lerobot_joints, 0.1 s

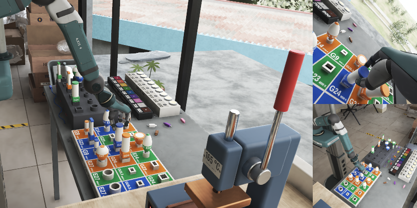R joints -90 60 100 -16 0, 46 586 140, 0 0 -100, 1 100 0, 15, tips 16 26 124, 16 66 125, 7 45 63. Torso joints 936. Base. Camera 1107 193 787, -80 42 -42, 42 90 10
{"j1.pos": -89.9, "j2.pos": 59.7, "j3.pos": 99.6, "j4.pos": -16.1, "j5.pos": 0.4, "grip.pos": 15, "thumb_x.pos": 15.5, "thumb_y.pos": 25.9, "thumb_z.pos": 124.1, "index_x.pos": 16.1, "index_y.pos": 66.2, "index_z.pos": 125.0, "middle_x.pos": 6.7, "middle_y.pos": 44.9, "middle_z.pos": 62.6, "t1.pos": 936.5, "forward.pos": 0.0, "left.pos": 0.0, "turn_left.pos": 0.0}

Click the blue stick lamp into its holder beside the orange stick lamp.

{"j1.pos": -89.9, "j2.pos": 59.7, "j3.pos": 99.6, "j4.pos": -16.2, "j5.pos": 0.3, "grip.pos": 17, "thumb_x.pos": 15.5, "thumb_y.pos": 23.5, "thumb_z.pos": 124.2, "index_x.pos": 15.8, "index_y.pos": 68.4, "index_z.pos": 125.1, "middle_x.pos": 6.7, "middle_y.pos": 45.0, "middle_z.pos": 62.5, "t1.pos": 936.7, "forward.pos": -0.1, "left.pos": 0.0, "turn_left.pos": 0.0}
